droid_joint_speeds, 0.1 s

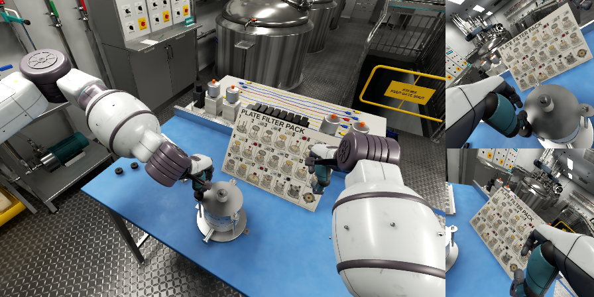R joints 119 75 -80 92 92 -64 -4, 758 -513 250, 0 -1 -100, 94 35 0, 20, tips 24 30 133, 25 86 135, 9 54 92. L joints 130 8 -101 110 64 -91 113, 620 -197 166, 1 0 -100, -99 -16 -1, 16, tips 33 -54 146, 30 -91 154, 5 -91 155. Torso joints 439. Base. Camera 243 -470 773, 65 34 -68, 48 -87 2

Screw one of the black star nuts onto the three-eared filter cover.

[-0.03, 0.01, -0.01, -0.03, 0.03, 0.03, -0.04, 0.83, 0.000, 0.000, 0.000, 0.000, 0.000, 0.000, 0.000, 0.000, 0.000, 0.02, 0.03, -0.10, -0.13, -0.01, 0.15, -0.12, 0.54, -0.009, 0.053, -0.001, 0.000, 0.000, 0.000, 0.000, 0.000, 0.000, 0.008, -0.004, 0.000, 0.00]
